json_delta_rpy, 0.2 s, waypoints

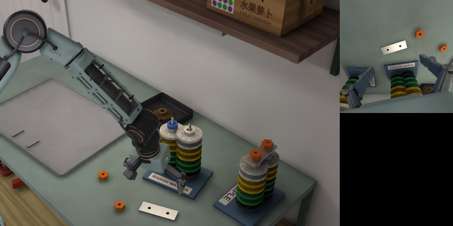R 518 -203 118, 26 10 -96, -38 92 -1, 138. Base. Camera -165 -939 1116, 57 57 -59, 71 -70 0

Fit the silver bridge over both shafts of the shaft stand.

{"arm": {"position": {"x": 0.0, "y": 0.1, "z": -74.6}, "rotation": {"roll": 0.0, "pitch": 0.0, "yaw": 1.5}, "grip": 0.99}, "base": {"forward": -0.6, "left": 0.1, "turn_left": 0.0}}
